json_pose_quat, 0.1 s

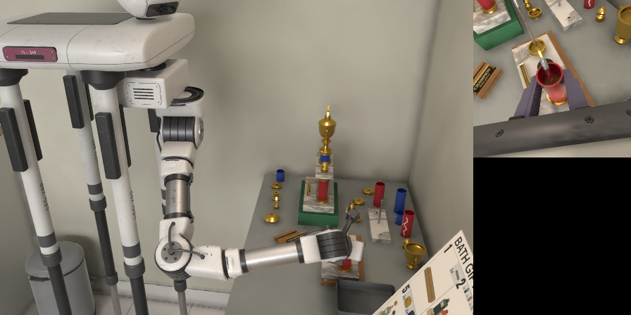R 705 -75 98, 20 78 -59, 97 -25 0, 31. Base. Camera 625 -1096 856, -19 88 -44, 98 20 -3
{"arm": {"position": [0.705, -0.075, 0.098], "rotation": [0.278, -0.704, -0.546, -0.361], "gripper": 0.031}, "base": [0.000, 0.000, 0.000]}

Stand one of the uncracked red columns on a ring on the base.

{"arm": {"position": [0.705, -0.074, 0.098], "rotation": [0.277, -0.704, -0.546, -0.360], "gripper": 0.046}}
